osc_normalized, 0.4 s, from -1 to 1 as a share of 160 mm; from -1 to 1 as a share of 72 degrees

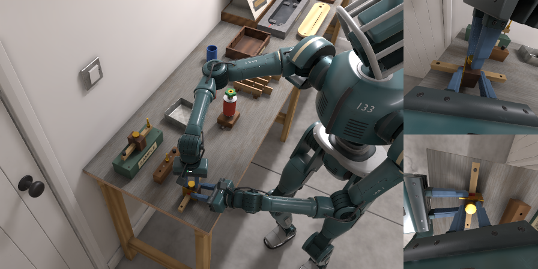R 545 -199 73, -1 0 -100, 76 -65 -1, 25. L 534 -180 42, 45 -83 -34, -88 -48 0, 35. Base. Camera 932 402 1149, -38 -54 -75, -82 58 1

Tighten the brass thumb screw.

[-0.003, 0.002, -0.001, -0.010, 0.001, -0.703, 0.66, 0.000, 0.000, 0.000, 0.000, 0.000, 0.000, 1.00, 0.000, 0.000, 0.000]
